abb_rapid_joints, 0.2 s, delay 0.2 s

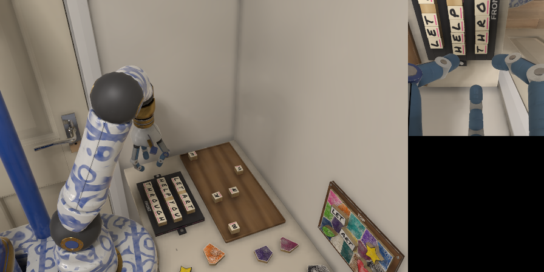R joints 10 22 76 123 -26 54 -76, 257 288 135, -1 0 -100, -92 39 1, 45, tips 0 -31 147, 26 15 147, -26 15 146. Torso joints 498. Camera 203 -620 934, 19 76 -62, 97 -25 -1
MoveAbsJ [10.4,21.9,76.3,123.1,-26.0,54.4,-76.4], vmax, fine, tool0;
g_MoveTo 44.9;
Set_thumb [0.0,-31.1,146.8];
Set_index [26.1,15.3,146.7];
Set_middle [-26.0,15.2,146.5];
Set_torso [498.2];

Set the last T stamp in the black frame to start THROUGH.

MoveAbsJ [34.1,19.0,89.1,123.6,-21.9,58.6,-90.2], vmax, fine, tool0;
g_MoveTo 65.4;
Set_thumb [0.0,-40.4,146.7];
Set_index [35.1,20.4,146.6];
Set_middle [-34.9,20.0,146.5];
